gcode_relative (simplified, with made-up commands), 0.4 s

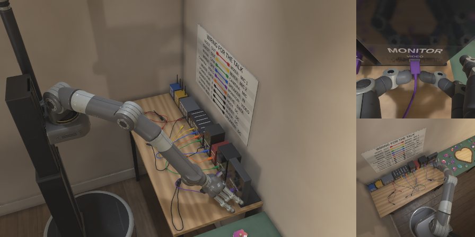R 741 -473 43, 71 -6 -70, -5 -100 3, 12, tips 0 -19 157, 30 95 176, 0 17 160, -30 94 176. Base. Camera 157 -1349 1382, 26 72 -64, 94 -35 -1

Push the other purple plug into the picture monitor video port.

G91 G1 X-3.8 Y0.1 Z0.8 A0.0 B0.2 C-1.3 S0.0
M100 (base) 0.1 0.0 0.1
